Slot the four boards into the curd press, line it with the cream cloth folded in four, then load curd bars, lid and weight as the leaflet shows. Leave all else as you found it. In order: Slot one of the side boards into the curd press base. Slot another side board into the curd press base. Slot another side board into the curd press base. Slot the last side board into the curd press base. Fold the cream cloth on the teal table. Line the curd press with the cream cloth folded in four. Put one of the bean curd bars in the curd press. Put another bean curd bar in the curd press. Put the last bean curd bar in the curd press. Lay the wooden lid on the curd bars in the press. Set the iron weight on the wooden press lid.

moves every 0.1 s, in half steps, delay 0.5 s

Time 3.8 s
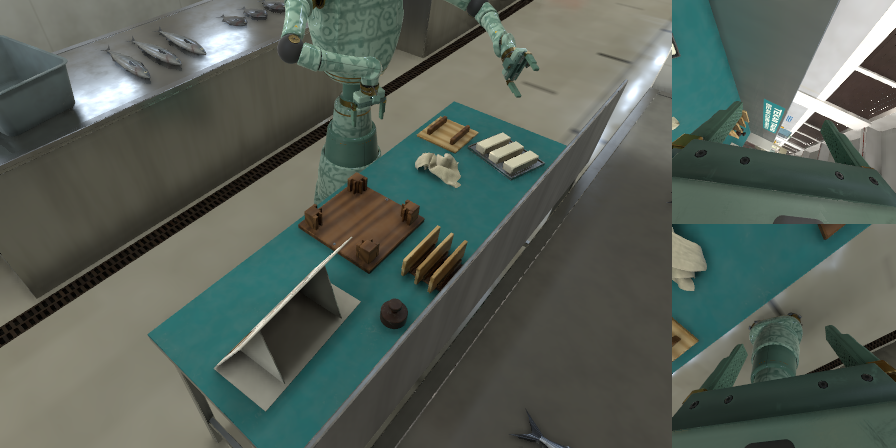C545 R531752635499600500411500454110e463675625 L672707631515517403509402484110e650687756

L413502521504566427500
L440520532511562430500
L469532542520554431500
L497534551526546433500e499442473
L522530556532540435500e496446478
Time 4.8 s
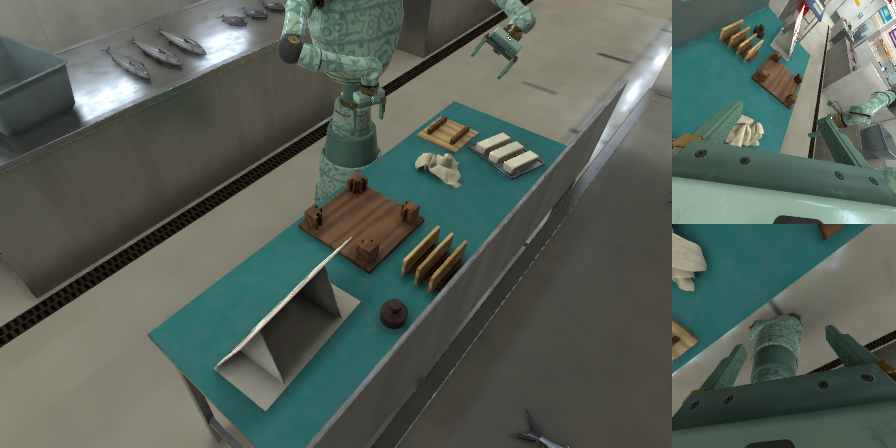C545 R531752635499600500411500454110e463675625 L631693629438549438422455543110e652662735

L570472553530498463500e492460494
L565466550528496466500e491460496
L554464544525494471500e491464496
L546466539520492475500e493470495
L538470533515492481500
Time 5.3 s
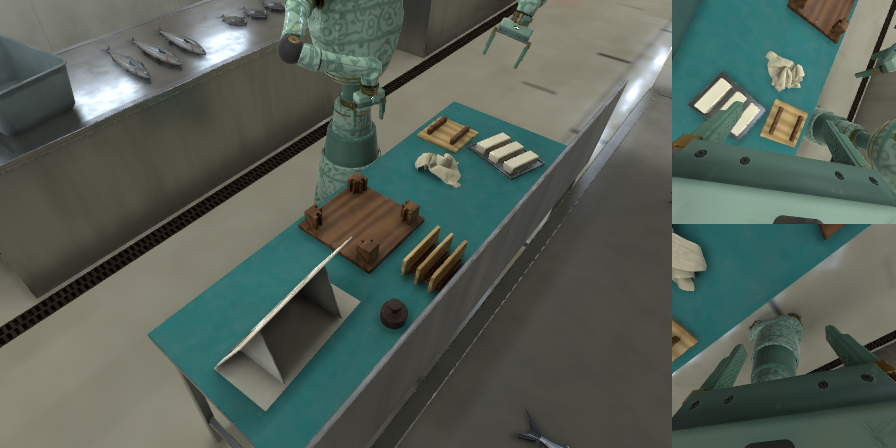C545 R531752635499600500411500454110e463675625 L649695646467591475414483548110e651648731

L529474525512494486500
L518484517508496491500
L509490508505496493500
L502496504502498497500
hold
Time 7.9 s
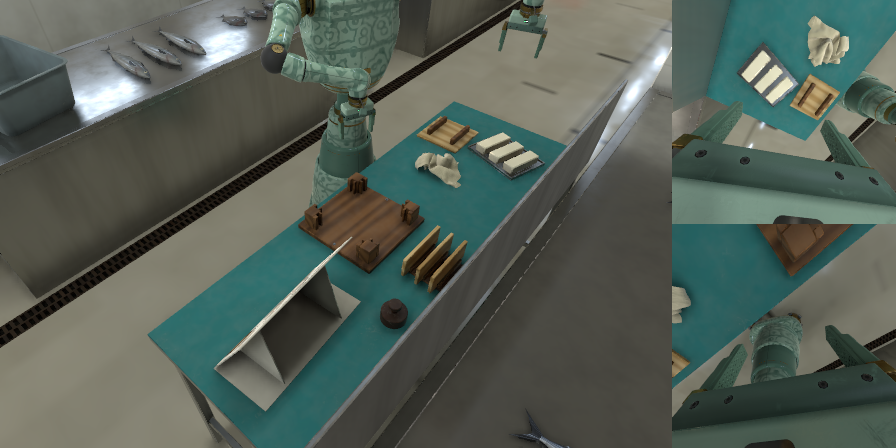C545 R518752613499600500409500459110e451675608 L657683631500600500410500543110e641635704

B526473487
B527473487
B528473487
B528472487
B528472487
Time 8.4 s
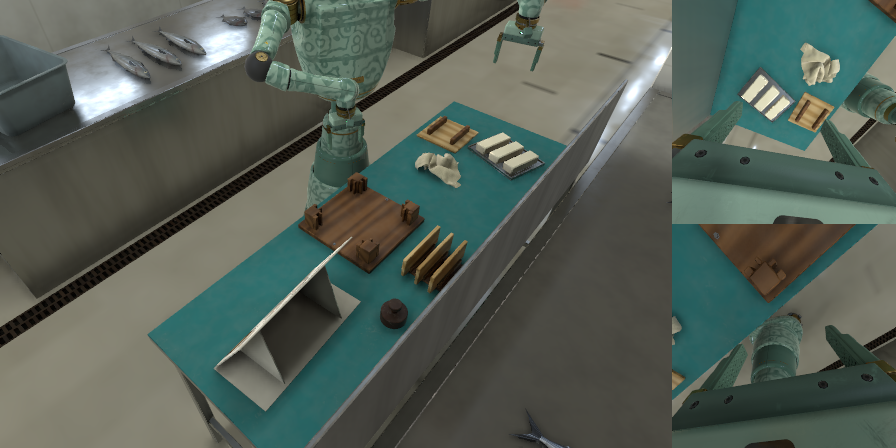C545 R508752596499600500407500463110e440675594 L647683608500600500412500547110e634635682

B529472487
B529472486
B528471486
B528472487
B528473487
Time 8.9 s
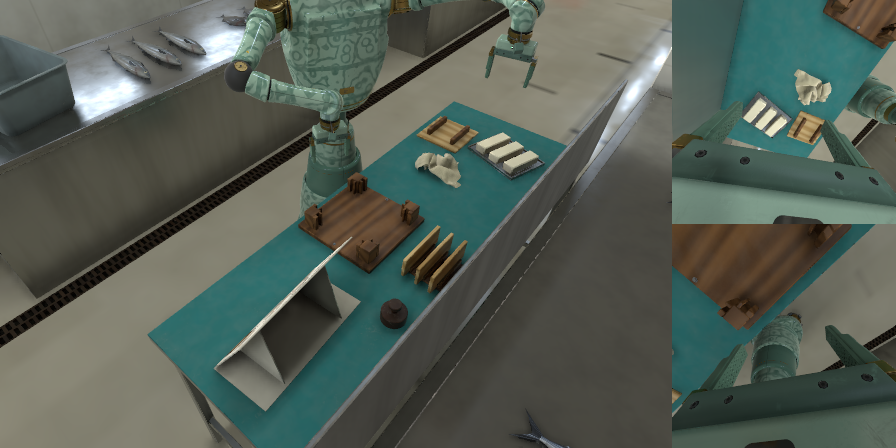C545 R494752576499600501405500467110e426675578 L634683582500600500414500551110e625635656

B528473487
B527473487
B526473488
B526474488
B525475488
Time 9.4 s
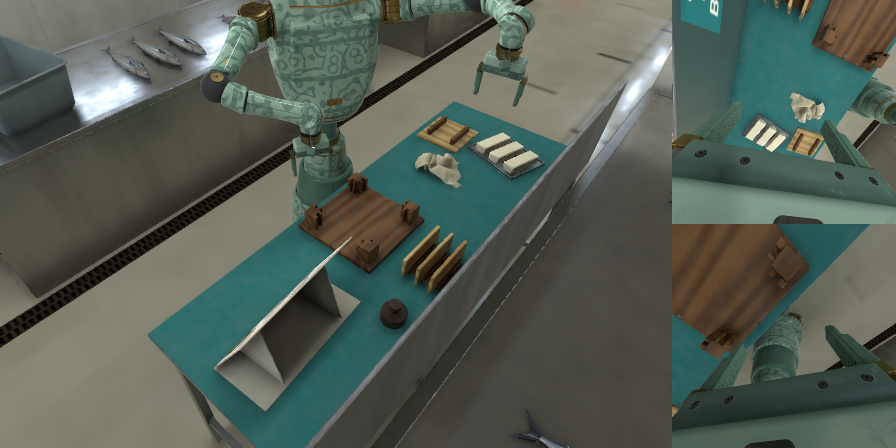C545 R479752557500600501404500472110e412675562 L618683556500600500417500556110e613635630

B524476488
B523477489
B523479490
B521480490
B520480490
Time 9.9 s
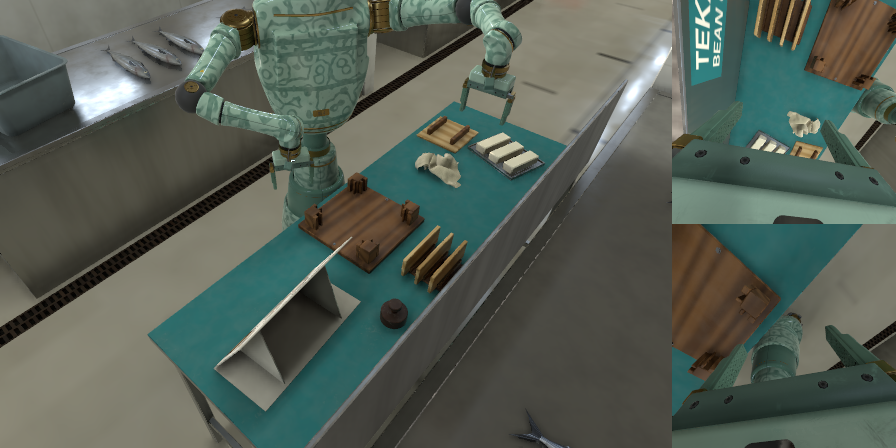C545 R464752540500600501403500477110e397675548 L603682532500600500420500559110e602635606

B518481491
B517483492
B516485493
B514487494
B512488494
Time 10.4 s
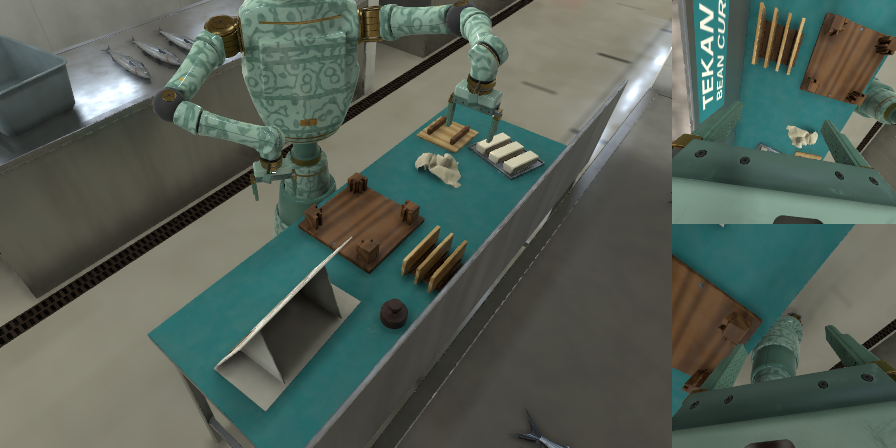C545 R451752526500600501402500481110e384675537 L590683512500600500422500563110e591634586

B511489495
B509491496
B507493496
B506494497
B504496498
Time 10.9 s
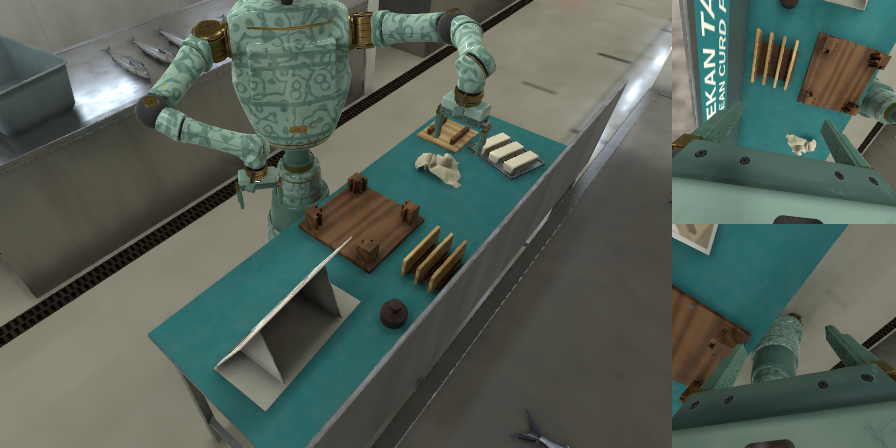C545 R442752517500600501401500483110e375675529 L581683500500600500424500565110e583635572

B502498499
hold
hold
hold
hold
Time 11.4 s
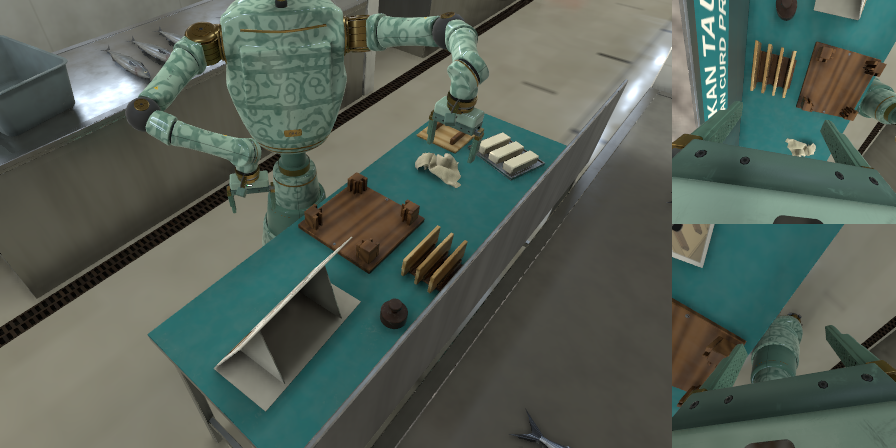C545 R437752512500600501401500485110e369675525 L575683492500600500425500566110e578635565

hold
R487474498500508500460
R473444494500516500460
R462422491500522500460
R455410491500526500482
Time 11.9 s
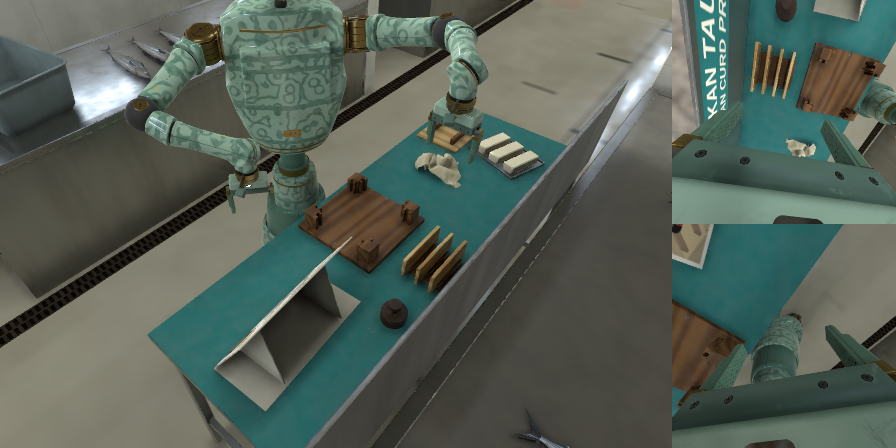C545 R436752512500600501401500485110e369675524 L575683492500600500425500566110e578635564

R452402489500528500500
R450400488500528500500
R452402489500528500500
R452402489500528500500
R450400488502528501500
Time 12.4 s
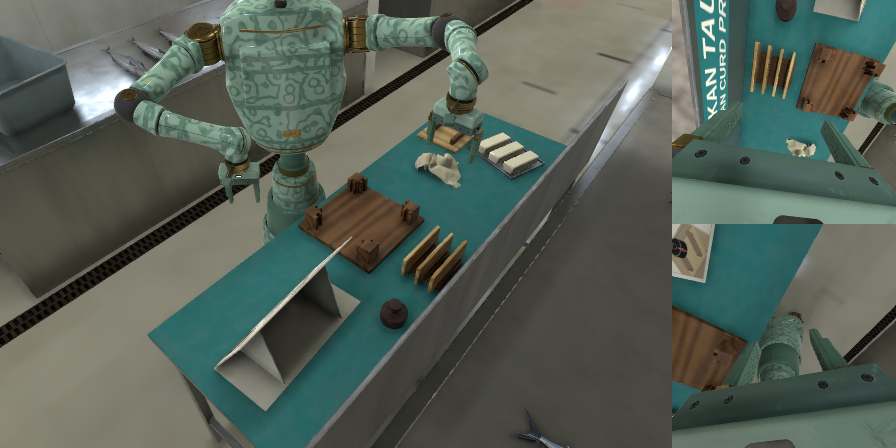C545 R430740510500600500400500498060e363669526 L574683492500600500425500566110e578635564

R450400488502530501500
R452402489500530500500
R453402487500528500500
R453402487502528501500
R452404489502528501500
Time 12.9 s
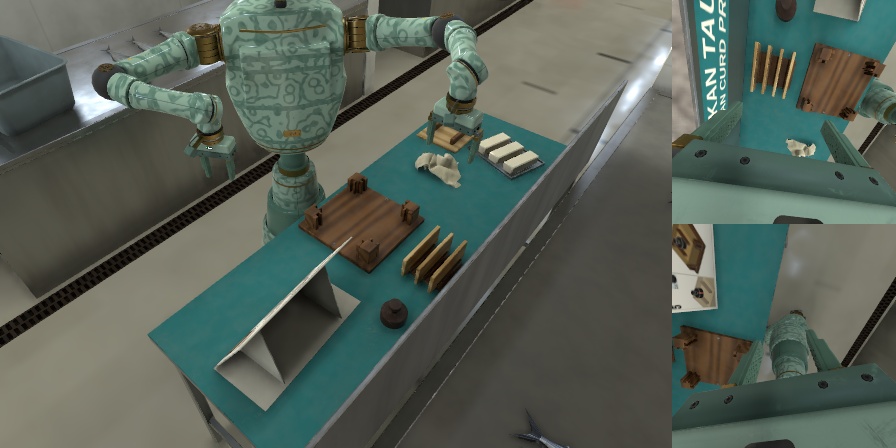C545 R417713506501600500403501524060e351656533 L574683492500600500425500566110e578635564

R458416491499524502500
R468436493499518502500
R483464496502510501500
hold
hold
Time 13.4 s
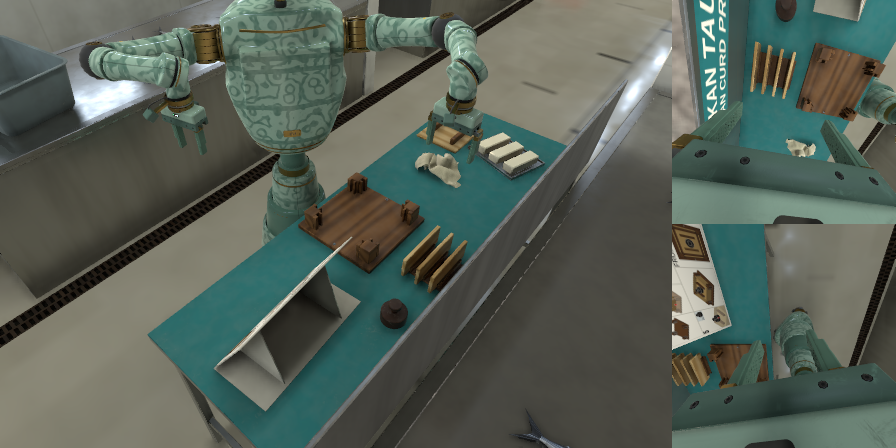C545 R404686503501600500413501550060e344644541 L574683492500600500425500566110e578635564

hold
R499500502
R499504502 L499504502
R500512500e498516499 L500512500e501512498
R500522500e499524497 L500522500e501522498
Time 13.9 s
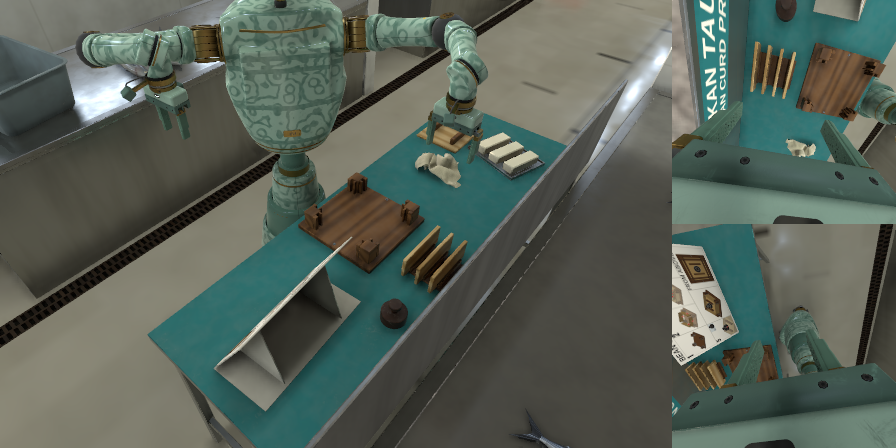C545 R398675501500600500419500559060e343638544 L574683492500600500425500566110e578635564

R500530500e498532499 L500530500e503530499
R500534500e499536497 L500534500e506536499
R500542500e498542496 L502542501e507542497
R500550500e496546495 L502550501e508548498
R500548500e495546497 L500550500e508546498
R500542500e498542496 L499542502e506540499
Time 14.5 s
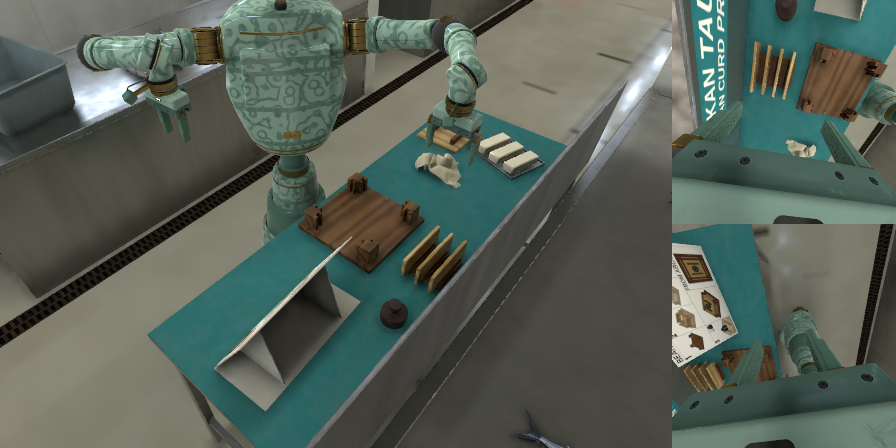C545 R398678501500600500419500559060e343641544 L574686492500600500425500566110e578637564

R499540502e498542496 L499540502e507542497
R499546502e496548495 L499546502e507546497
R500544500e497548493 L500544500e507546497
R500544500e497548493 L500544500502500501500e507546497
R502544501e497546493 L500544500e506546495
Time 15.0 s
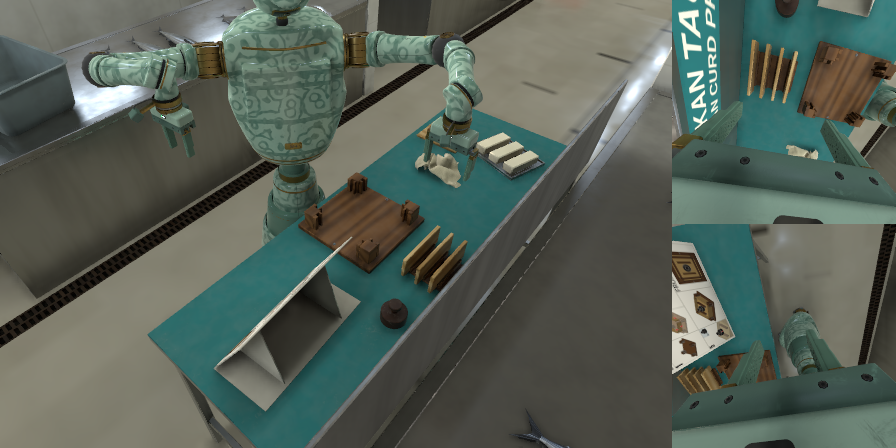C545 R398690501500600500419500559060e342653543 L575698491500600500425500566110e580649564

R501542503e497544493 L500540500e507544497
R499540502e497544493 L499540502e508544498
R500540500e497544493 L499540502e510544500
R500534500e498538492 L502536501e507538500
R500534500e497538493 L502536501e507538497
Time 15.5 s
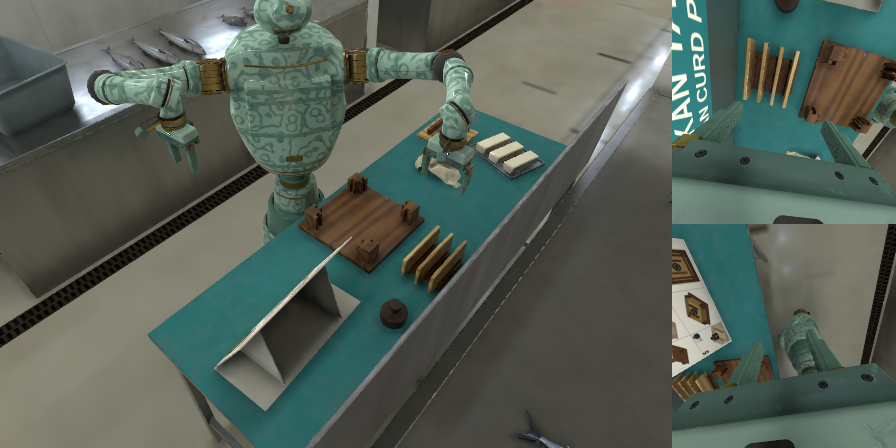C545 R398702501500600500419500559060e341665541 L574710491500600501425500566110e582661563

R499536502e497540493 L499536502e507540497
R500544500e497546493 L499542502e509546497
R500546500e497550491 L499546502e511550498
R500538500e498544492 L500538500e509542497
R499534502e497538493 L500532500e507536497
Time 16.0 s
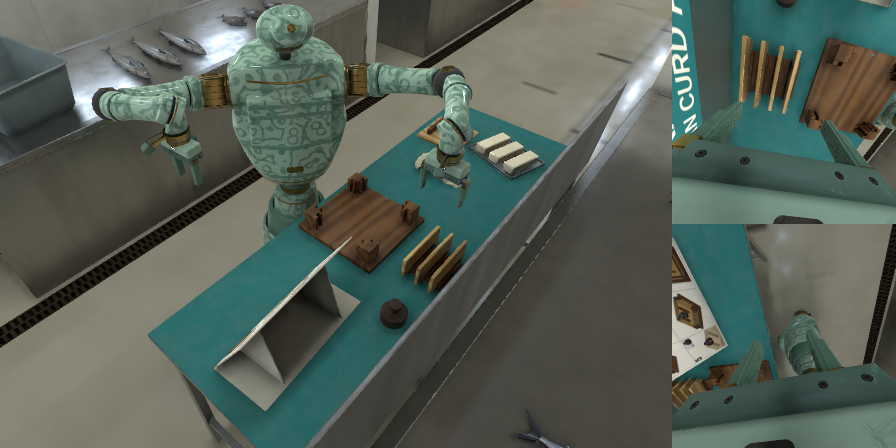C545 R398713501500600500419500559060e340677540 L575721491500600501425499566110e584672563

R501536503e497540493 L499536502e508540496
R501542503e497546491 L501544503e509548497
R500544500e497550491 L502544501e511550498
R499542502e498550489 L500540500e509548497
R499542502e498550489 L499542502e511550495
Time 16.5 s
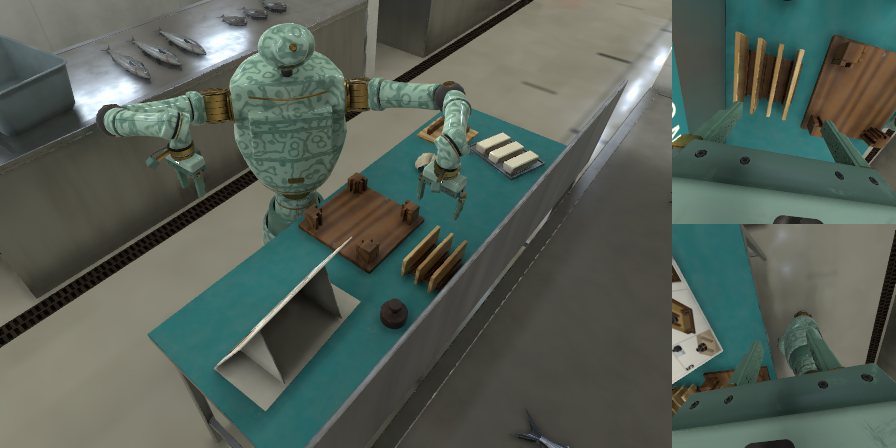C545 R398724500500600500419500559060e339689538 L575732491500600501425499566110e587684562

R499542502e498548489 L499542502e511550498
R501538503e497544491 L501536503e509544497
R501534503e498540492 L501532503e509542497
R499530502e498540492 L499530502e509540497
R499524502e500536490 L499524502e507536497
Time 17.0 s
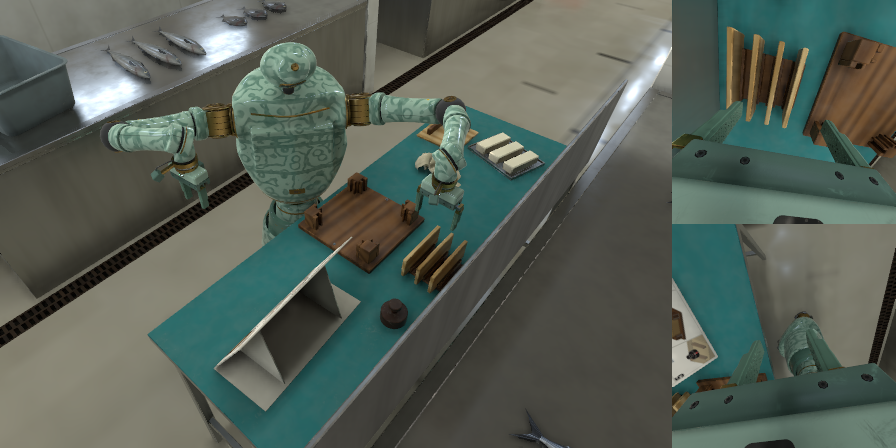C545 R398736501500600500419500559060e338702536 L575744491500600501425499566110e590697562

R501516503e500528493 L501514503e506528499
Re501514496 L499504504498500499500e504516501
hold
hold
R499502502
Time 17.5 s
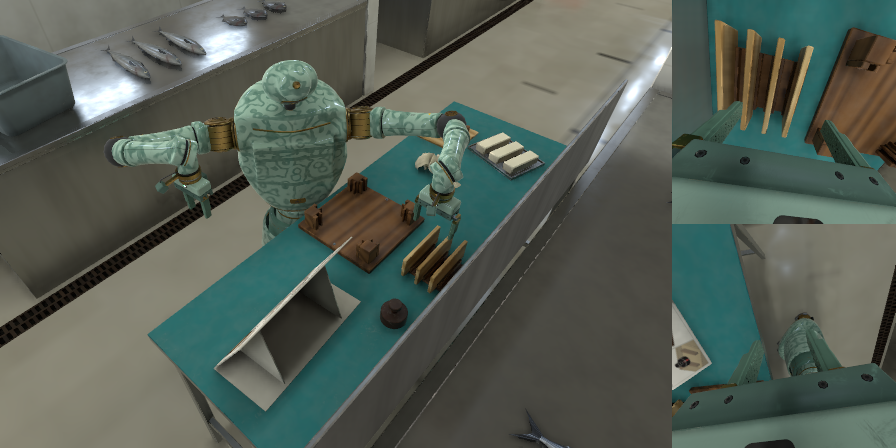C545 R398746501500600500419500559060e338714533 L574754491500600500425499566110e592709561

hold
L500500500500500500460
L511502491500500500460
L527508475500500500460
L545516458500500500466
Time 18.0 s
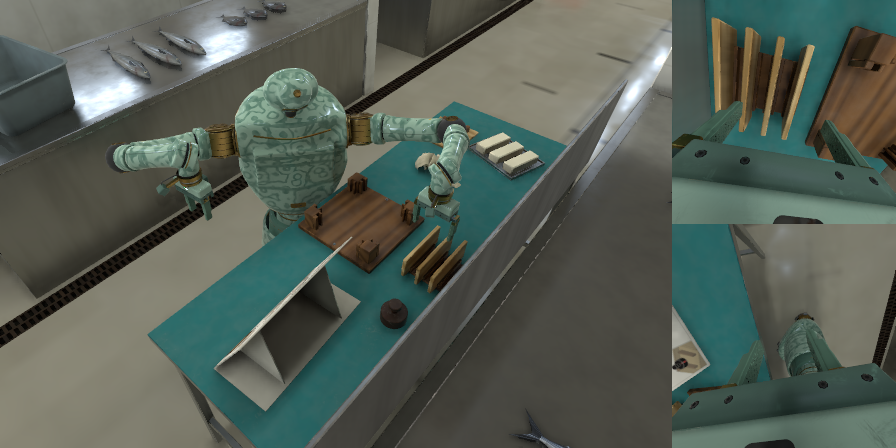C545 R398747501500600500419500559060e338717532 L574755492500600500425500566110e593713561

L559520446
L566522439
L568526440498502499500
L557532449
L543538462
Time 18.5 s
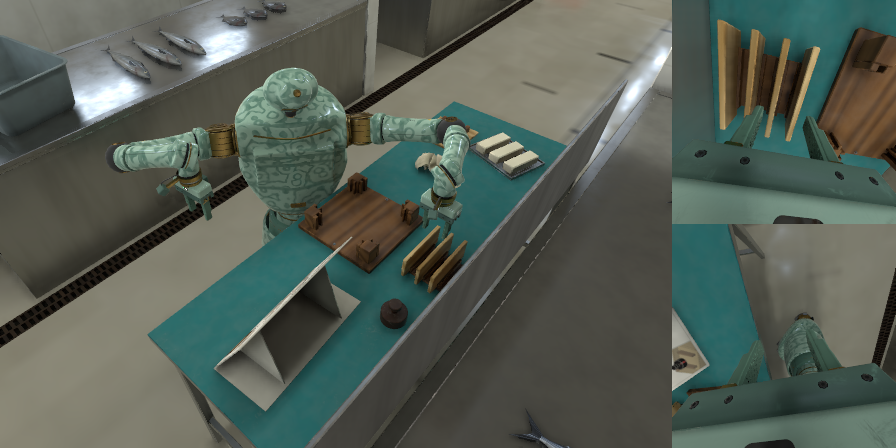C545 R398748501500600500419500559060e338717532 L576756490500600500425500566056e593713559

L529540476
L518542484
L511530491
L502512497
hold
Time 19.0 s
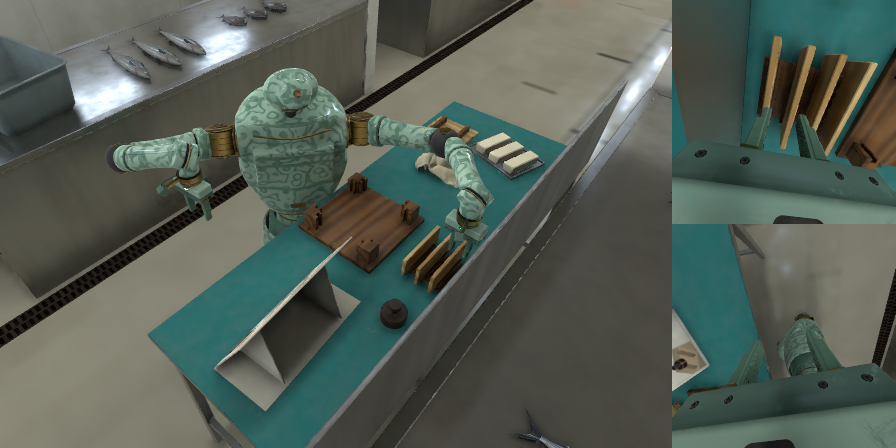C545 R398748501500600500419500559060e338717532 L593763474500600500425499566036e585715546

hold
L501514503
L502532504
L502540504
L501542506
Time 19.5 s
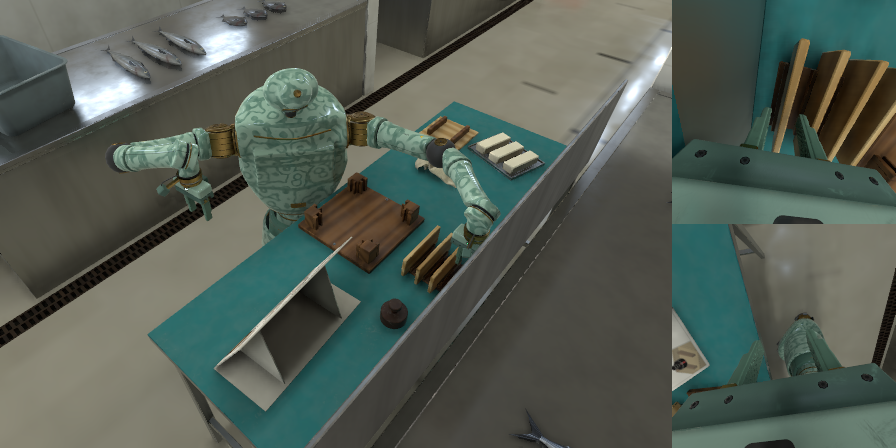C545 R398748501500600500419500559060e338717532 L598771470500600500425500567036e583719541

L501540506498500499500
L501536506
L499520504
L499506502
hold
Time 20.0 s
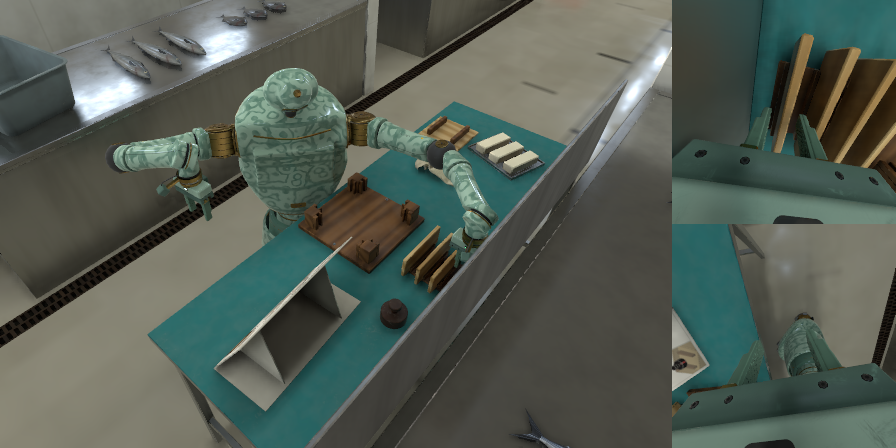C545 R398748501500600500419500559060e338717532 L598777471500600500425500567036e584722542

hold
hold
hold
hold
L501498503
hold
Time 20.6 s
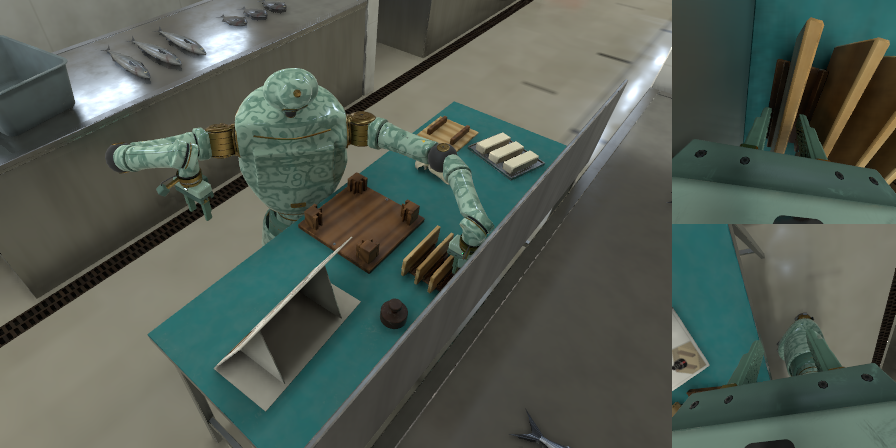C545 R398748501500600500419500559060e338717532 L598785471501600499425501567036e585726543

hold
hold
L500498500500500500464
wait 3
L499486502
L499462502
R499498502 L499436502
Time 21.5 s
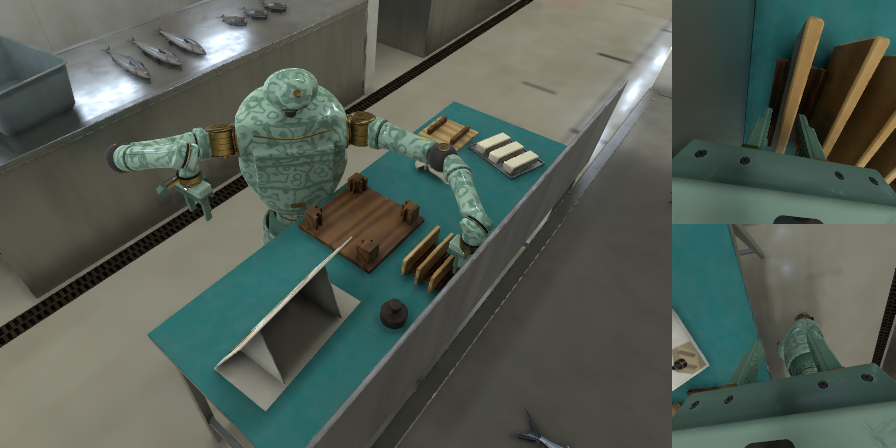C545 R398748501500600500419500559060e338717532 L598784471501600499425501567019e585725543

L499418502
L492412504
L483416515
L463438533
L441470554500498500500
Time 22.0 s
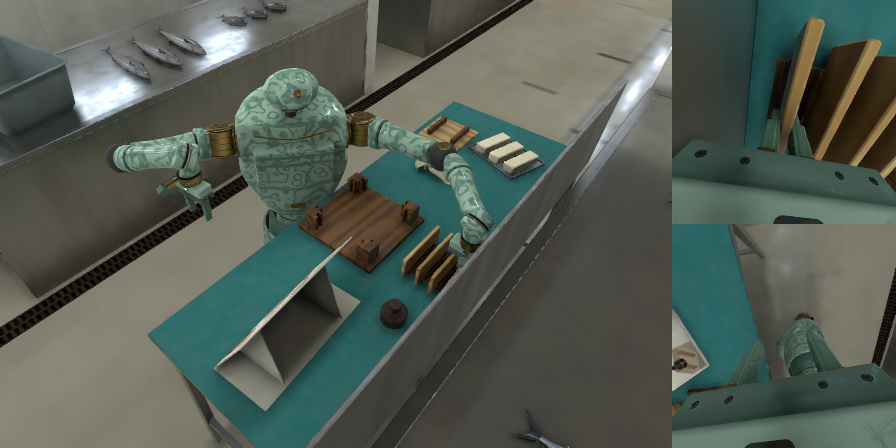C545 R398748501500600500419500559060e338717532 L598781471501600499425501567012e585724544

L428492567
L423498571502500501500
L423500571
L423500571
L422500572
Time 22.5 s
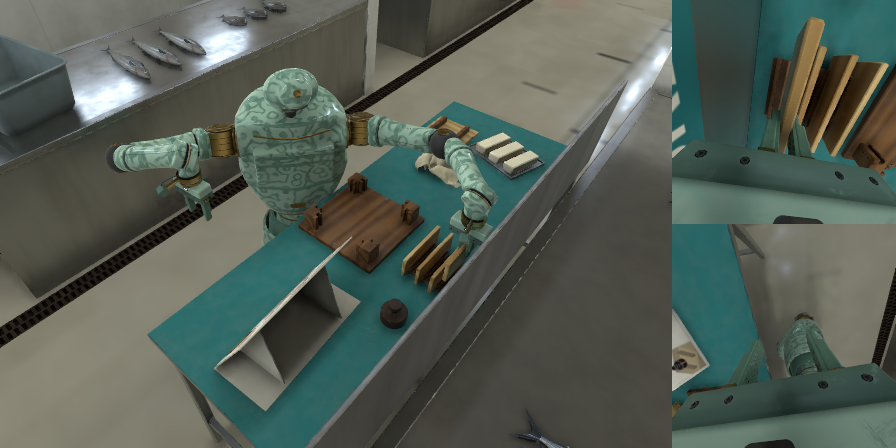C545 R398748501500600500419500559060e338717532 L594760475501600499425502567012e586713547

L423498571
L423498571
L423498571502500501500
L425502567
L432508560
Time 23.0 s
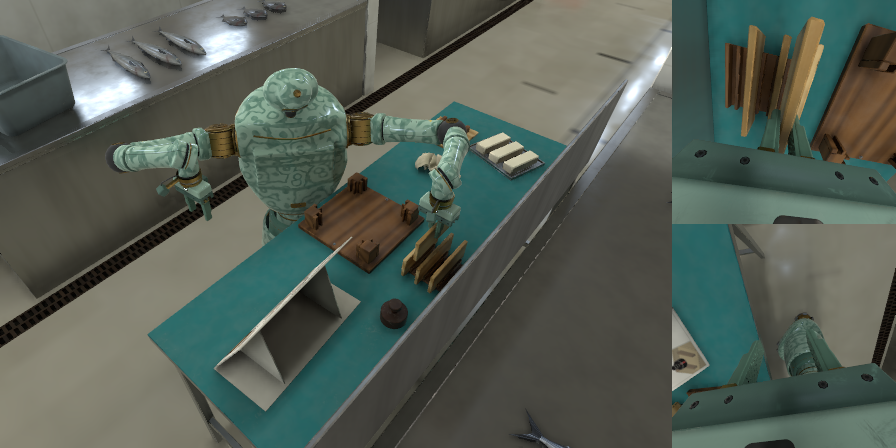C545 R398748501500600500419500559060e338717532 L574759493502600498425502566012e594715562

L451518544
L474530524
L492528509
L499514502
hold
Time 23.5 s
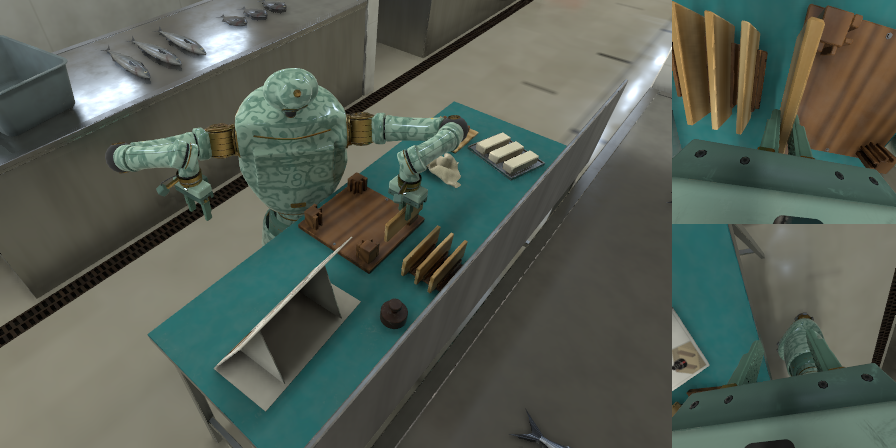C545 R398748501500600500419500559060e338717532 L554759511502600498425503566012e597717568

hold
hold
L499500502501500498500
L500502500502500497500
L500504500502500497500
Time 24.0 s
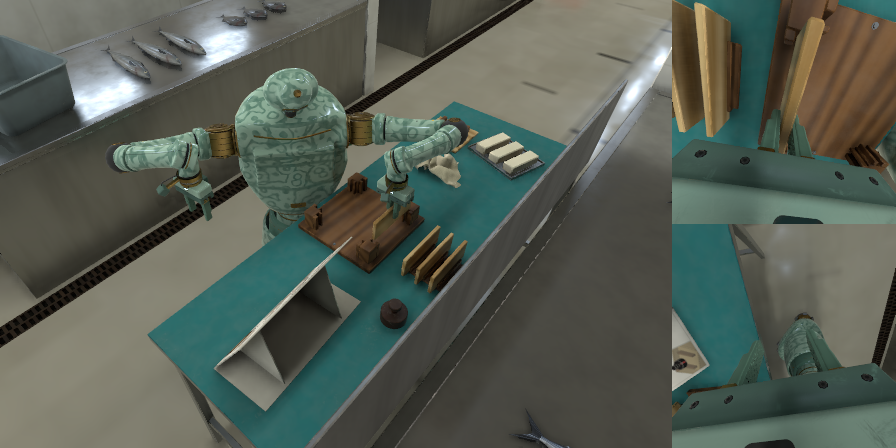C545 R398748501500600500419500559060e338717532 L547765517501600499425501566012e597719569

L500506500
L498506499501500498500
L495502497
L493502495500500500500
L497502498499500502500
L500504500498500503500
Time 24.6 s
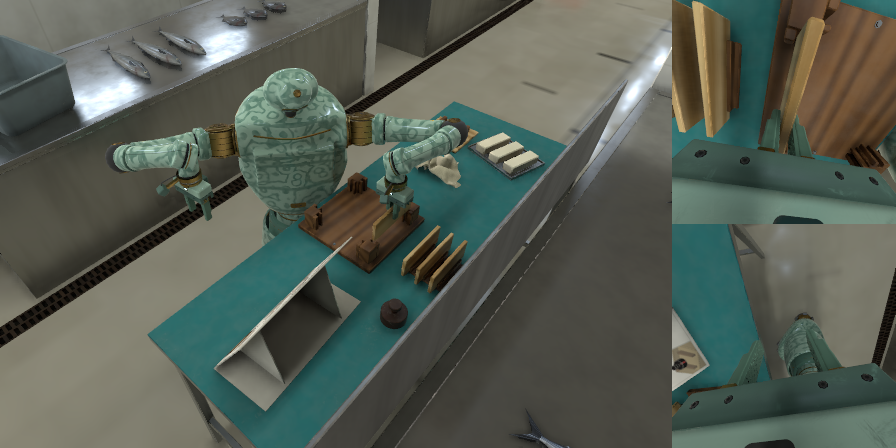C545 R398748501500600500419500559060e338717532 L547766517503600500425502566012e597719567

L502506504497500505500
L502508504
L502508504497500501500
L501508503
L501504503500500500500
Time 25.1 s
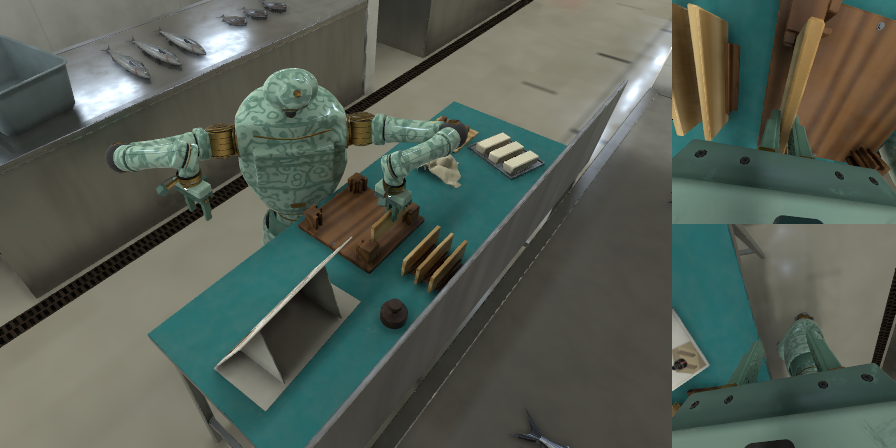C545 R398748501500600500419500559060e338717532 L546767516503600501425502566012e596719566

hold
hold
L502514504
L502530504
L501538506
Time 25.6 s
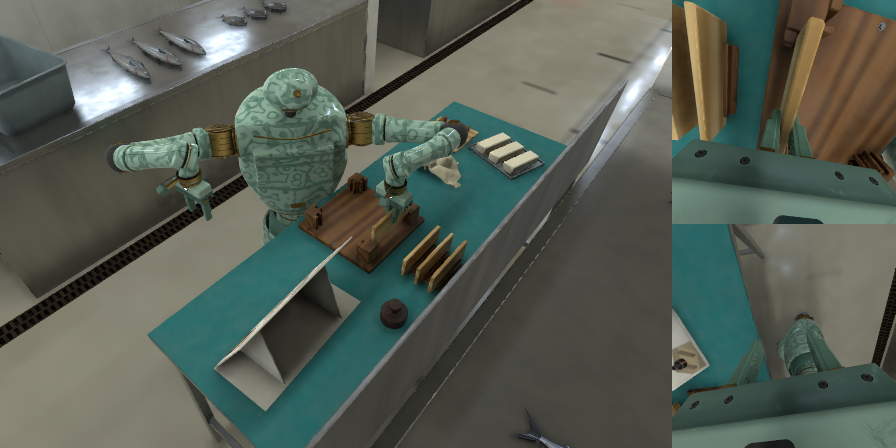C545 R398748501500600500419500559060e338717532 L546769516501600498425502566012e597721568

L503540507
L503540507502500501500
L501536506
L501522506
hold
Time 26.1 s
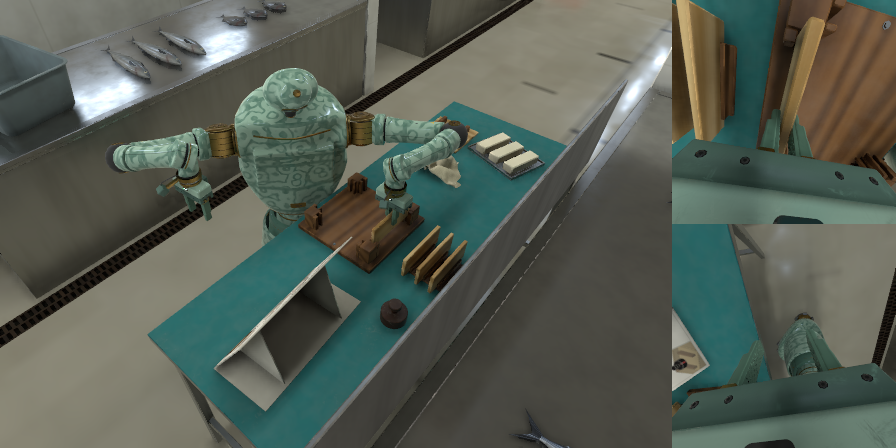C545 R398748501500600500419500559060e338717532 L546773516501600498425502566012e598722569

L501502506
hold
L501498503500500500500
hold
hold
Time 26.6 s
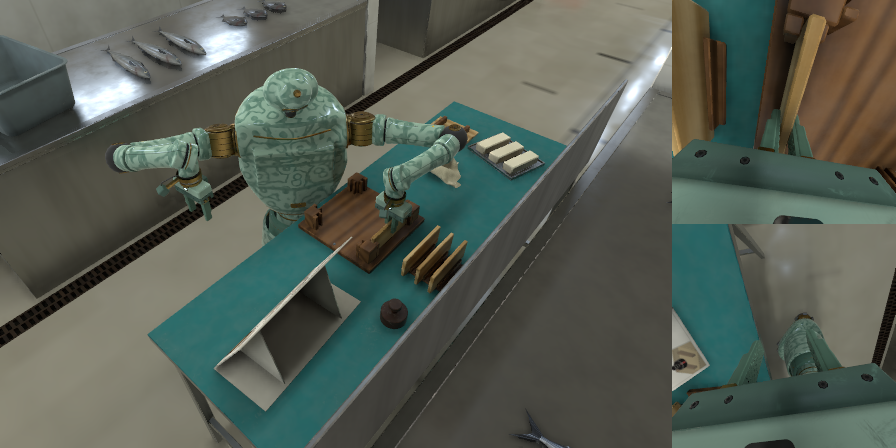C545 R398748501500600500419500559060e338717532 L547781516500600498425501566012e598726569

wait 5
L499498502500500500524
hold
hold
L500500500
hold
L501484503
L501460506501502498500
L503436502
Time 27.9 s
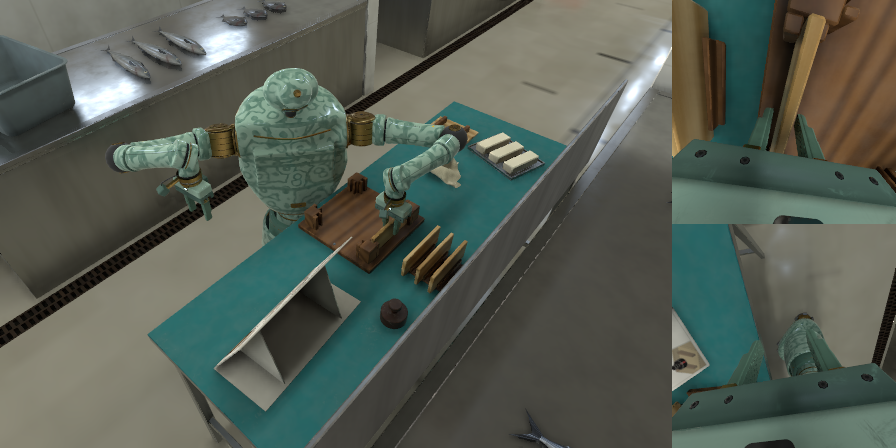C545 R398748501500600500419500559060e338717532 L547781516500600498425501566036e598726569

L508420496
L526432476
L553460451
L572484433
L577492429500500500500
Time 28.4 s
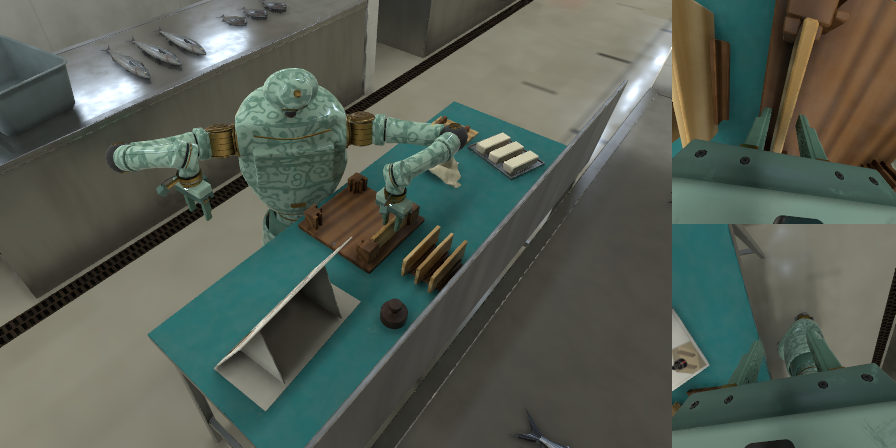C545 R398748501500600500419500559060e338717532 L547776517500600499425501567036e598724569

L577492429
L577492429
L577494429498500499500
L579496430
L573508436
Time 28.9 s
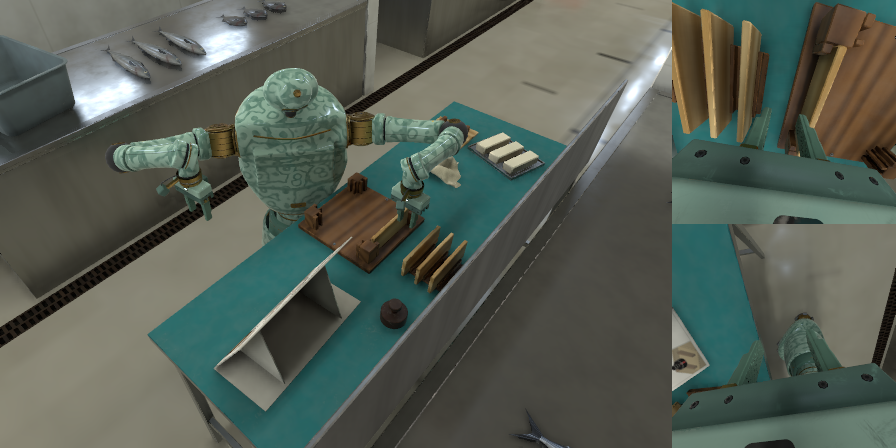C545 R398748501500600500419500559060e338717532 L559764505500600499425500567036e597719568

L560522447
L543536462
L529546476
L515536489
L505516496
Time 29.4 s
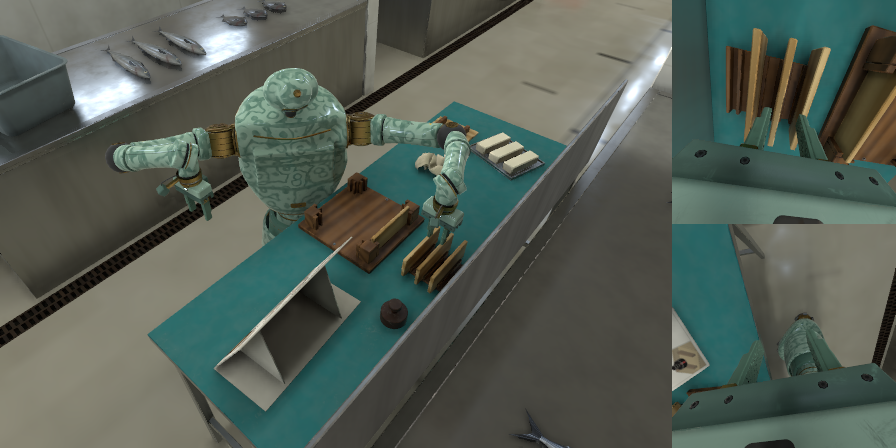C545 R398748501500600500419500559060e338717532 L580762487499600500425500567036e593717559

L500502500
hold
hold
L501510503
L501526503
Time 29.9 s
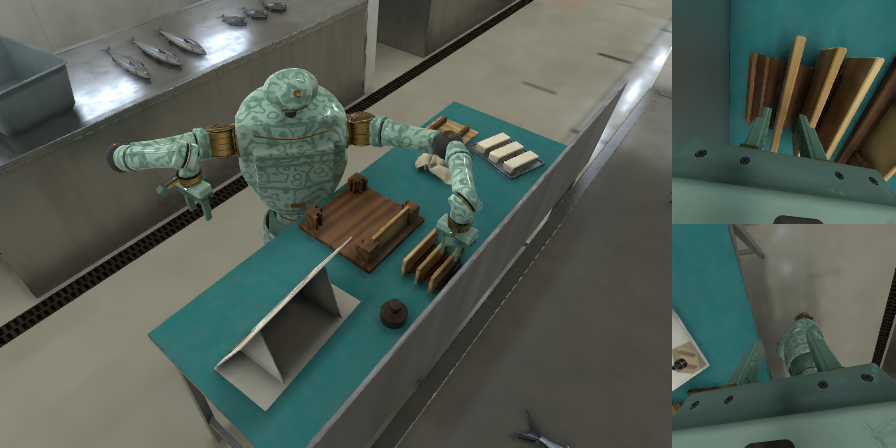C545 R398748501500600500419500559060e338717532 L589771479500600499426500567036e590720552

L503540502497500501500
L505544503
L504544505
L502542504500498500500
L502528501
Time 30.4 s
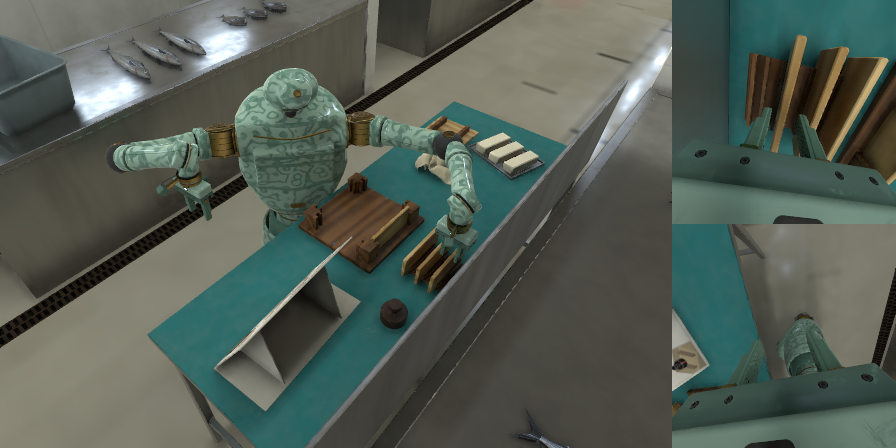C545 R398748501500600500419500559060e338717532 L588773479500600499426501567036e591721552

hold
L499500502
hold
L500500500500500500464
hold
